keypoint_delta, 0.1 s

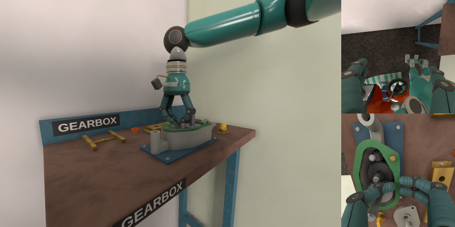R 18 99 405, 1 100 0, -70 1 72, 6, tips 0 -14 129, 12 10 130, -12 10 131. L -425 -196 -54, 0 100 0, 82 0 57, 126, tips 0 75 145, 12 -74 147, -12 -74 147. Base. Head -34 10. Camera 148, 0 17 99, 100 0 0

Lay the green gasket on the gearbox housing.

R500500500506499494494499507t500495500i500506500m500506500 L500500500
